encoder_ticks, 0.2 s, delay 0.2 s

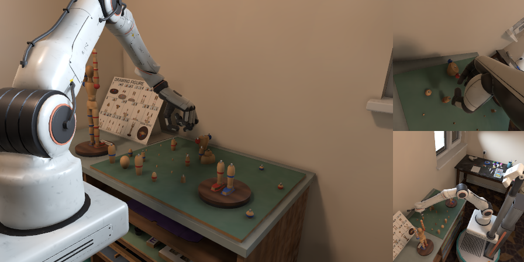R joints -27 42 80 -63 73 86, 714 185 94, -1 -1 -100, 54 -84 0, 3, tips 24 49 154, 26 85 156, 9 62 105, -14 57 94, -31 56 84. Torso joints 461. Base. Camera -158 -517 435, 78 56 -29, 59 -81 4
1741,2522,2962,1327,2884,3024,3,24,49,154,26,85,156,9,62,105,-14,57,94,-31,56,84,461,0,0,2048

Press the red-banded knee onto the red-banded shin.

1719,2580,2896,1345,2765,2949,3,24,49,154,25,84,156,9,62,105,-14,57,94,-30,56,84,461,0,0,2048
